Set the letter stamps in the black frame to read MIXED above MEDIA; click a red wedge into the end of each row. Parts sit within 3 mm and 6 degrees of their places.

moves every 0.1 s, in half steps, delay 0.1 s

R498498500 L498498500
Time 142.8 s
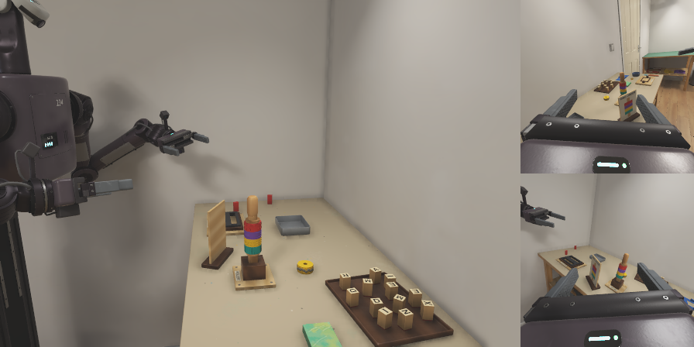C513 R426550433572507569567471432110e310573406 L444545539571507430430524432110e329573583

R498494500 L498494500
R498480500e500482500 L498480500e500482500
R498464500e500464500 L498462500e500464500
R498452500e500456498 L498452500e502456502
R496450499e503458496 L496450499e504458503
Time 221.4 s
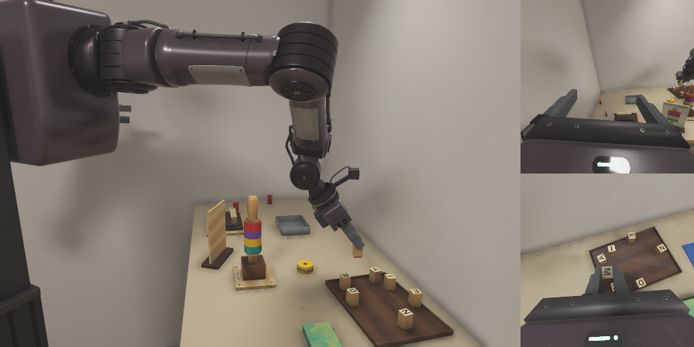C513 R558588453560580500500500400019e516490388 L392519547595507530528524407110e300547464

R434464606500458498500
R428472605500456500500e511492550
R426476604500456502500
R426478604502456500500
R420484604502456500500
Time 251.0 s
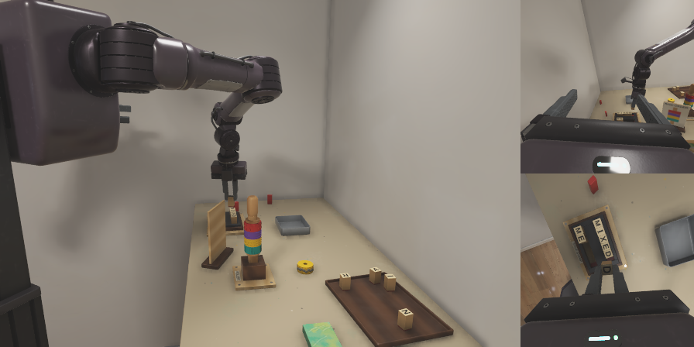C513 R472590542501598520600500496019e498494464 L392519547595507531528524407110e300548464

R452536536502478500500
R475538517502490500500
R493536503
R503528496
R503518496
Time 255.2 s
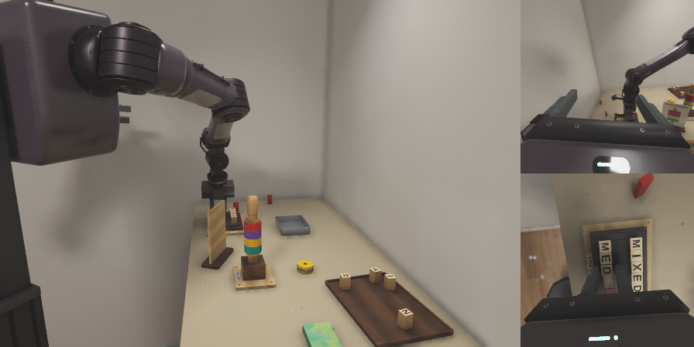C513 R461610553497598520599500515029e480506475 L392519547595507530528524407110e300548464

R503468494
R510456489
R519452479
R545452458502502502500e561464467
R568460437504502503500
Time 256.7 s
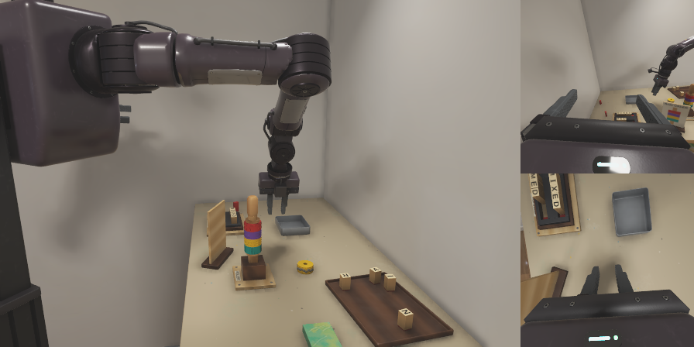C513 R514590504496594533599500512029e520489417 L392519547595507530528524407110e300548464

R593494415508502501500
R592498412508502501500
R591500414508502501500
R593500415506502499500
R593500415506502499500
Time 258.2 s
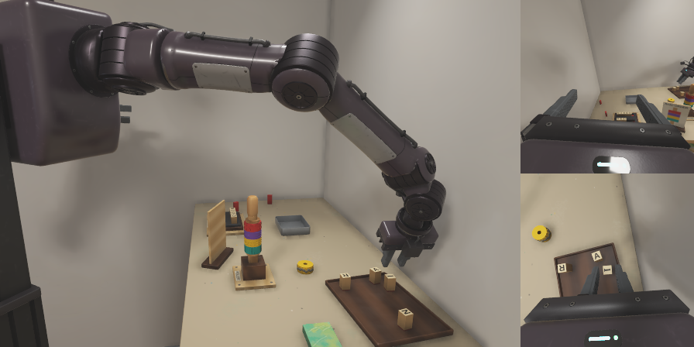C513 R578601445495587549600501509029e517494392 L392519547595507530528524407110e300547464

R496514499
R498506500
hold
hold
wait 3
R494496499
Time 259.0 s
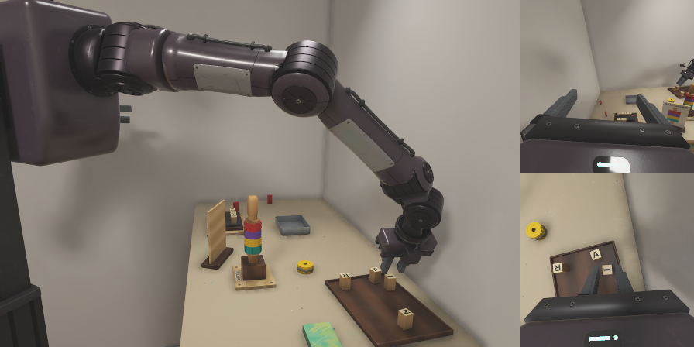C513 R578604445495587549600501509029e518496394 L392519547595507530528524407110e300547464

hold
R496496499
hold
hold
R498504502
R498512502500502500500
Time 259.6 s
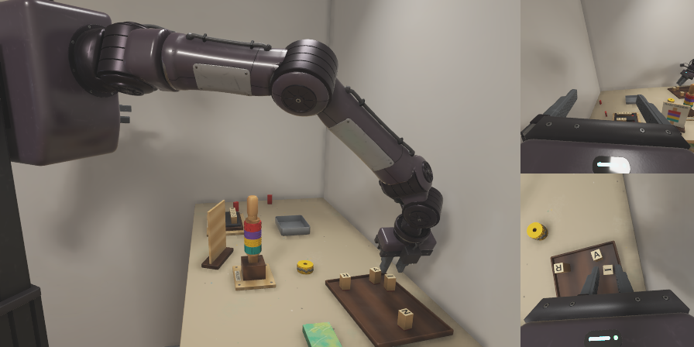C513 R577604445495587549600500509029e518496394 L392519547595507530528524407110e300547464

R498520500
R498524500
R496520499
R496512497
R496504499500500498500
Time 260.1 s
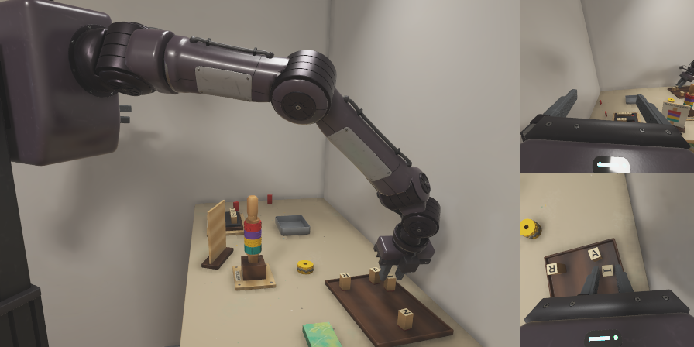C513 R577609446496587548600501508029e518499397 L392519547595507530528524407110e300547464

hold
hold
R498496500500500500471
hold
R498498500
hold
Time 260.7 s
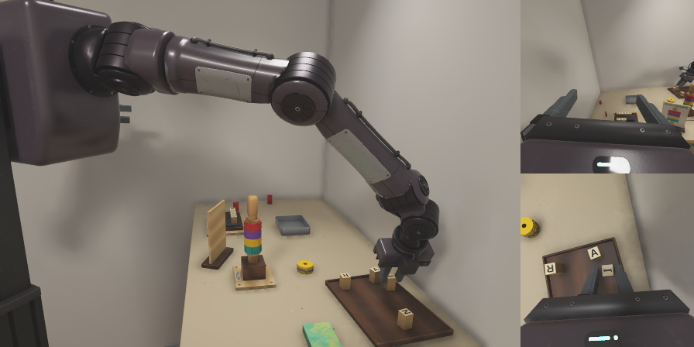C513 R577610446496587548600500508029e518500397 L392519547595507530528524407110e300547464

hold
hold
hold
hold
R498484500
R498468500
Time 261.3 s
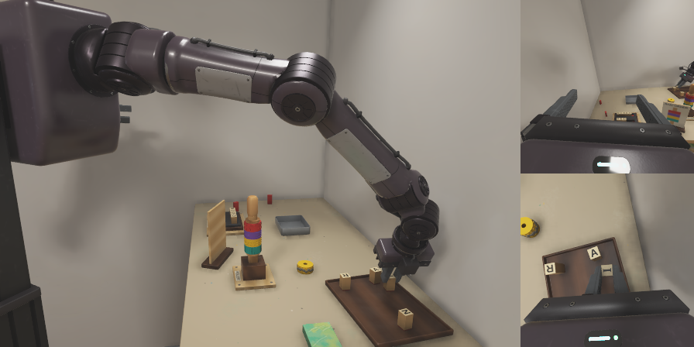C513 R577610446496587548600500508019e518500397 L392519547595507530528524407110e300547464

R496450499
R491438505
R478442525
R463454547
R445462571
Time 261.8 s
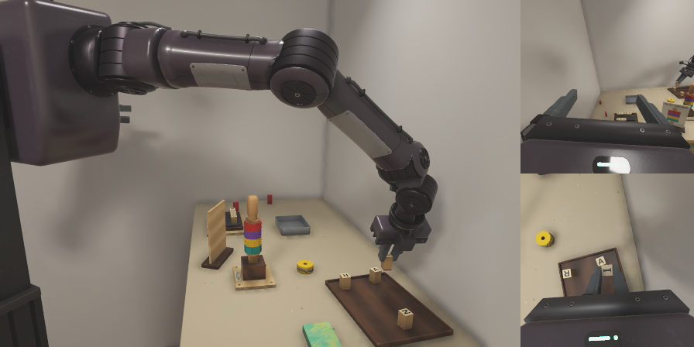C513 R575597450496587549600500508019e517492390 L392519547595507530528524407110e300547464

R431468585500498500500
R422474592
R420478591500498500500
R418482589
R414486589500498500500
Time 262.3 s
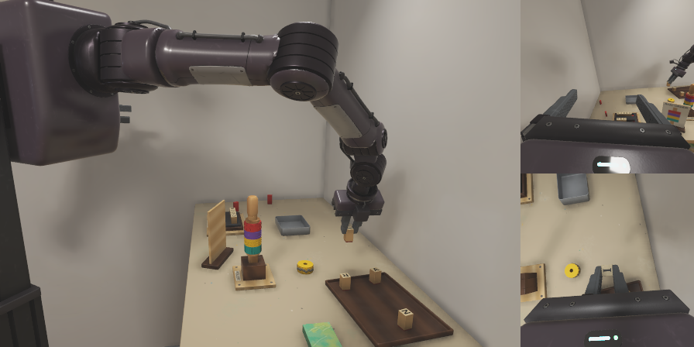C513 R556590474496588548600500509019e516490388 L392519547595507530528524407110e300547464

R413488586500496500500
R411490586
R409492582e511498550
R408492580502498500500e511498560
R408492580
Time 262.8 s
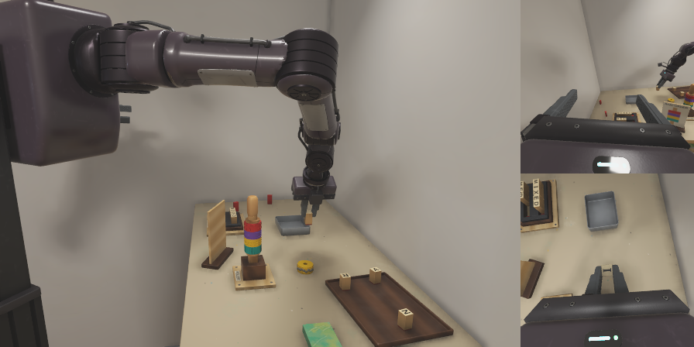C513 R532587498495588548599500511019e519491398 L392519547595507530528524407110e300548464

R404496577500498500500
R404498575500498500500
R402498575
R403498573500498500500
R401500570e485508591
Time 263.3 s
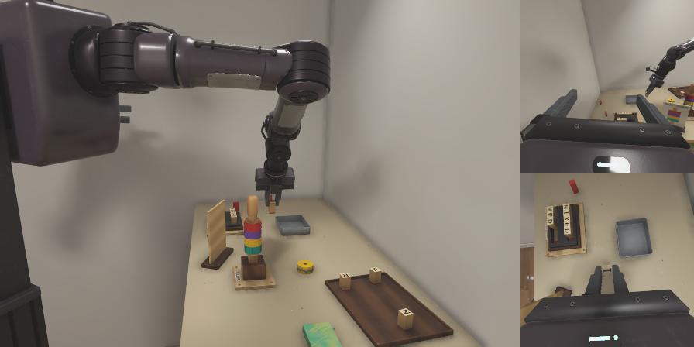C513 R506587520494587548599500513019e520492417 L392519547595507530528524407110e300548464

R399504568500498500500e479508592
R397506566e470514593
R396510562502498500500e465518588
R398514560
R406522551500498500500
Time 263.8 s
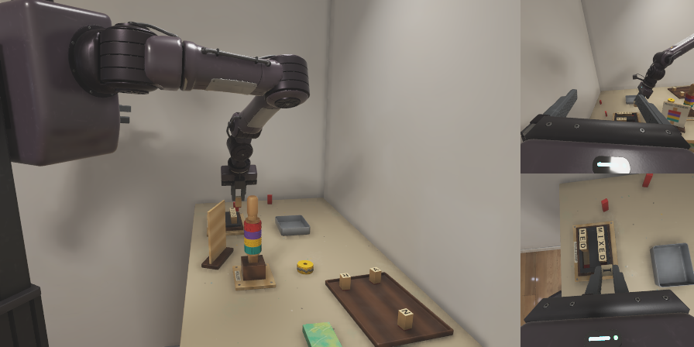C513 R478589539493587548599500515019e513496441 L392519547595507531528524407110e300548464

R420528539
R448534523
R476538511
R492536501
R498528498
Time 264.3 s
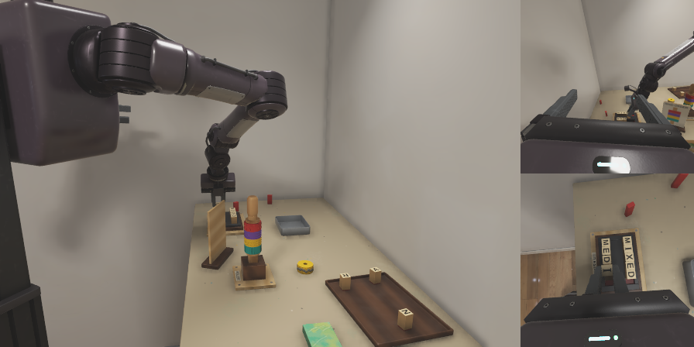C513 R462599547493588548599500515019e503503456 L392519547595507530528524407110e300548464

R503520496
R502510498
R501504496
hold
hold
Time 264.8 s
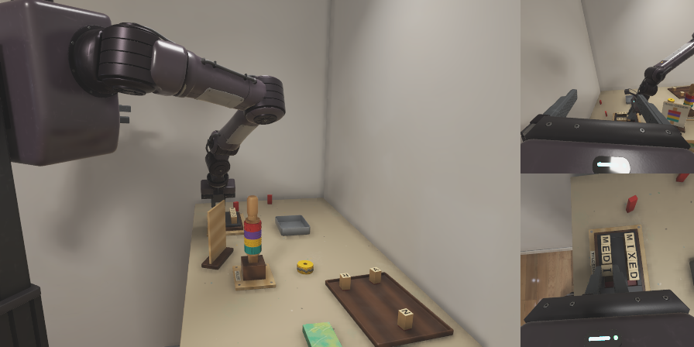C513 R462603547493588548599500515019e502506457 L392519547595507530528524407110e300548464

hold
hold
hold
R503500496
R505500497
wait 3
R500500500
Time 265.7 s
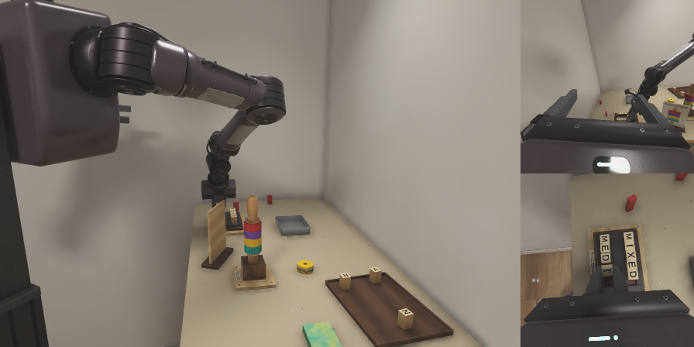C513 R463603547493588548599500515019e502506457 L392519547595507530528524407110e300548464

R498504500
R498508500
R498510500
R500508500
R500508498
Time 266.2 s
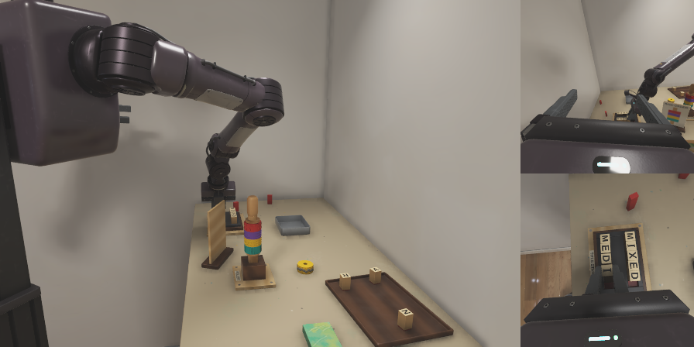C513 R462605548493588548599500515019e501507457 L392519547595507530528524407110e300548464

R500508498
R500510498
R500510500
R500508500
R500506500
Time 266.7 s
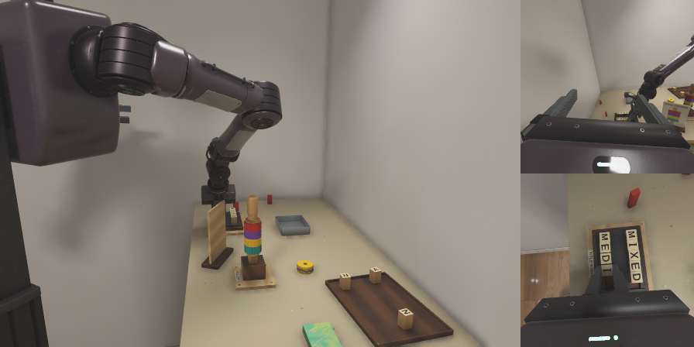C513 R462608548493588548599500515019e500508458 L392519547595507530528524407110e300548464

R500504502
hold
hold
R500500498
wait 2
R500500498502500500510
hold
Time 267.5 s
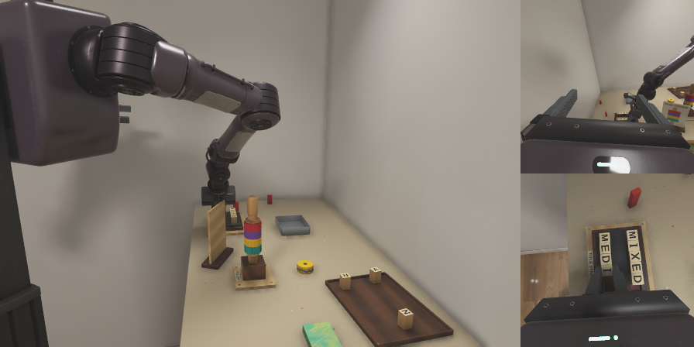C513 R462609549493587548599500515019e499509459 L392519547595507530528524407110e300548464

hold
hold
hold
hold
R500490498
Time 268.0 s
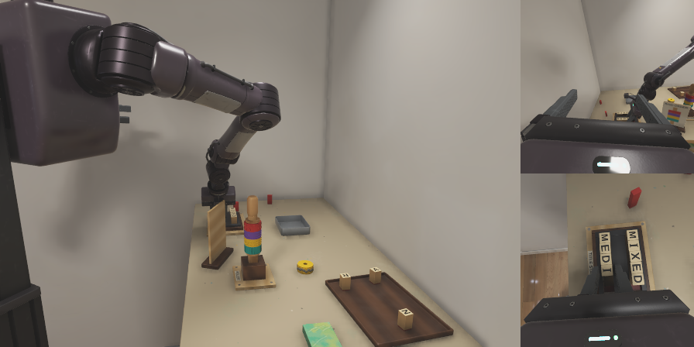C513 R462609549492587548599500515029e499509458 L392519547595507530528524407110e300548464

R500476498
R507458493500502500500
R514442486498506500500
R528438476496520499500
R542444462492540501500
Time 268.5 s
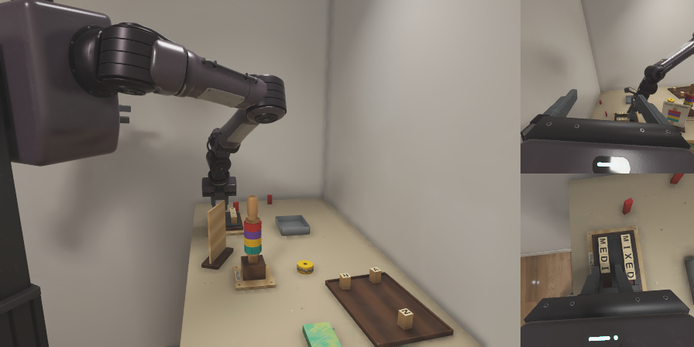C513 R464599547495588548599500511029e503505456 L392519547595507530528524407110e300548464

R551456455490554501500e514478488
R551468457490558503500
R546476458488560502500
R547482456487562504500
R549482457487562506500
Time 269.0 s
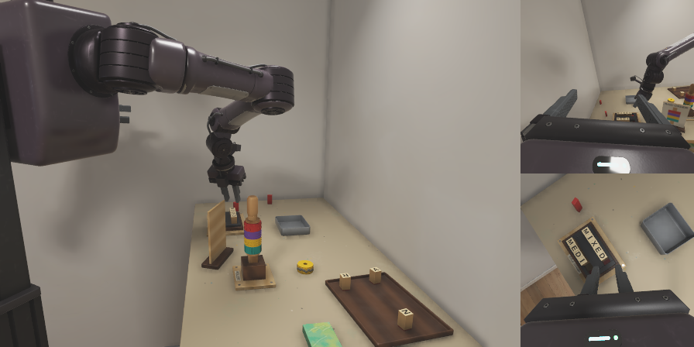C513 R477589536515592536592501460029e507500452 L392519547595507530528524407110e300548464

R551484457487560506500
R549486457489560508500
R549488455491560509500e504484499
R549488455492560511500e506468499
R549488457494560511500e509458495
